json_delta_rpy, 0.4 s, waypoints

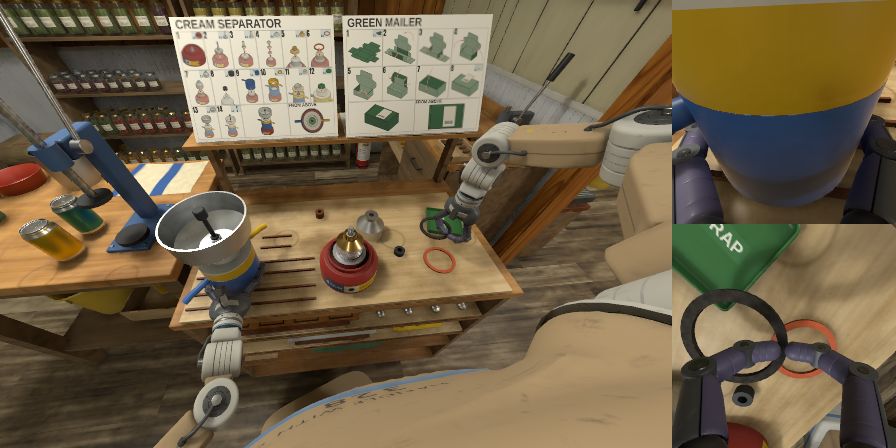R 356 -527 72, 0 -2 -100, -99 -16 0, 3, tips 0 -11 130, 0 9 131. L 506 90 52, 97 -16 -18, -16 -99 0, 126, tips 0 73 146, 0 -72 146. Base. Head -24 47. Camera 91 -35 605, 62 -28 -73, -41 -91 0

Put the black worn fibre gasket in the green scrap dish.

{"right": {"position": {"x": 42.6, "y": -87.7, "z": 1.5}, "rotation": {"roll": -1.5, "pitch": -0.3, "yaw": 0.0}, "grip": 0.00, "thumb": {"thumb_x": 0.0, "thumb_y": 3.5, "thumb_z": -2.0}, "index": {"index_x": 0.0, "index_y": -4.1, "index_z": -2.2}}, "left": {"position": {"x": 0.0, "y": 0.1, "z": 0.6}, "rotation": {"roll": 0.1, "pitch": -0.1, "yaw": 0.0}, "grip": 0.90, "thumb": {"thumb_x": 0.0, "thumb_y": -48.8, "thumb_z": 3.9}, "index": {"index_x": 0.0, "index_y": 66.1, "index_z": -1.0}}, "base": {"forward": 0.2, "left": 0.0, "turn_left": 0.0}}
